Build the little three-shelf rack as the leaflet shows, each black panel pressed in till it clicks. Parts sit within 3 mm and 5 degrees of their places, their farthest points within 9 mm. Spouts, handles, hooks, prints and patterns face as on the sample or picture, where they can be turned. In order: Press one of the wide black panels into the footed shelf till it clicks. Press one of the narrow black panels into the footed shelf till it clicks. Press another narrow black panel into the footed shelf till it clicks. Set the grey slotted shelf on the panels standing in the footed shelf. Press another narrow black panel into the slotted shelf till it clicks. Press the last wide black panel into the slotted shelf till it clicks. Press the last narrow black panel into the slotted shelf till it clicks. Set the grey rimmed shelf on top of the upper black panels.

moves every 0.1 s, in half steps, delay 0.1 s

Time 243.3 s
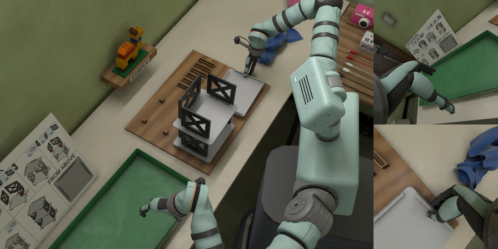C554 R564860570467574442537567564007t513529604i518548605m503549606e625763566 L485808390500600500598500479080t513510603i518411604m503410605e535795323

Rt502520493i499489496m500493497
R502494498i499489496m500492496
R502492498t501518493
R500488500i500488495
R500484500
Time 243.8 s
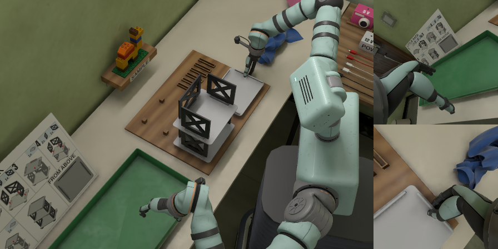C554 R564860570467575442537567565005t513531604i517549605m503550606e625763566 L485808390500600500598500479080t513510603i518411604m503410605e535795323

R502476498
R502468498
R502458498
R502450498
R502440498
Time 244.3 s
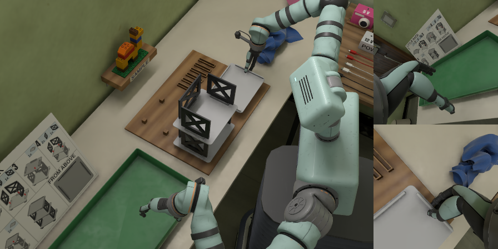C554 R564852570467575442538566565005t513531604i518548605m503549605e628760564 L485808390500600500598500479080t513510603i518411604m503410605e535795323

R502428500e529490487
R502422498
R500418498
R500416498
R500416498
